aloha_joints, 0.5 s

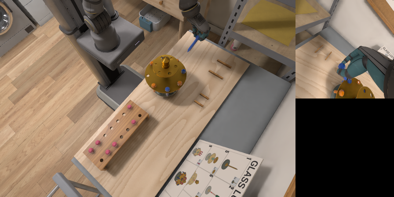R joints 5 11 30 93 -24 49 42, 515 160 234, -6 8 -100, 99 -10 -7, 9, tips 13 24 104, 13 53 105, 6 38 54. Torso joints 525. Base. Camera 705 -328 804, -30 24 -92, 77 63 -8
[0.088, 0.185, 0.526, 1.620, -0.416, 0.852, 0.728, 0.11, 0.013, 0.024, 0.104, 0.013, 0.053, 0.105, 0.006, 0.038, 0.054, 0.525, 0.000, 0.000, 0.000]

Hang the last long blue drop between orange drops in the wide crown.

[0.349, -0.276, 0.117, 2.018, 0.735, 0.885, -0.173, 0.00, 0.014, 0.034, 0.102, 0.014, 0.043, 0.102, 0.006, 0.038, 0.053, 0.525, 0.000, 0.000, 0.000]
